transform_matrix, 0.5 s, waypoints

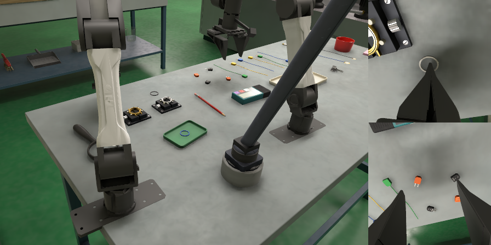R 397 -297 127, 3 1 -100, 1 100 1, 75. L 419 182 18, 1 -1 -100, 37 93 -1, 0. Camera -376 447 518, 68 -48 -55, -55 -84 5
right matrix: -0.999 0.009 0.033 0.397 0.009 1.000 0.013 -0.297 -0.033 0.014 -0.999 0.127; gripper: 0.075
left matrix: -0.931 0.365 0.009 0.419 0.365 0.931 -0.013 0.182 -0.013 -0.008 -1.000 0.018; gripper: 0.000

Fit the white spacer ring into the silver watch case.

left matrix: -0.930 0.367 0.016 0.419 0.367 0.930 -0.016 0.182 -0.021 -0.009 -1.000 0.013
